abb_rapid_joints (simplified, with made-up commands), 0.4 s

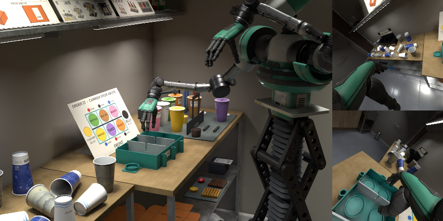R joints 17 37 -2 83 68 -71 -51, 510 -329 154, 8 7 -99, 70 71 10, 66, tips 15 6 124, 24 88 126, 6 88 125, -9 40 66, -21 39 60. L joints 113 60 -77 120 -96 94 -121, 412 179 530, 0 0 -100, -100 0 0, 96, tips 15 12 123, 21 -106 124, 4 -106 125, -13 -107 122, -28 -104 102. Torso joints 446. Base. Camera 1137 1480 754, -35 -90 -26, -93 37 -1
T_ROB_R: MoveAbsJ [17.0,36.7,-2.2,82.8,68.3,-70.8,-50.8], v10, fine, tool0;
T_ROB_R: g_MoveTo 66.4;
T_ROB_R: Set_thumb [14.8,6.3,124.5];
T_ROB_R: Set_index [24.1,87.9,125.7];
T_ROB_R: Set_middle [6.0,87.6,125.2];
T_ROB_R: Set_ring [-9.5,40.3,65.5];
T_ROB_R: Set_little [-21.2,38.8,59.6];
T_ROB_L: MoveAbsJ [112.7,60.1,-77.1,120.2,-95.9,93.9,-120.8], v10, fine, tool0;
T_ROB_L: g_MoveTo 96.0;
T_ROB_L: Set_thumb [15.1,12.0,123.1];
T_ROB_L: Set_index [21.1,-105.7,124.2];
T_ROB_L: Set_middle [4.0,-106.2,125.3];
T_ROB_L: Set_ring [-12.5,-106.9,121.5];
T_ROB_L: Set_little [-28.1,-104.4,102.2];
Set_torso [446.0];
Set_base [0.0,0.0,0.0];

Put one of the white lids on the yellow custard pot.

T_ROB_R: MoveAbsJ [-0.8,40.4,13.3,97.9,60.9,-63.6,-32.0], v300, fine, tool0;
T_ROB_R: g_MoveTo 76.1;
T_ROB_R: Set_thumb [14.9,0.8,124.4];
T_ROB_R: Set_index [24.1,92.0,125.6];
T_ROB_R: Set_middle [6.0,92.2,125.1];
T_ROB_R: Set_ring [-9.5,40.3,65.4];
T_ROB_R: Set_little [-20.9,38.8,59.7];
T_ROB_L: MoveAbsJ [112.8,60.0,-77.0,120.2,-95.9,94.0,-120.8], v10, fine, tool0;
Set_base [-0.1,0.1,0.0];
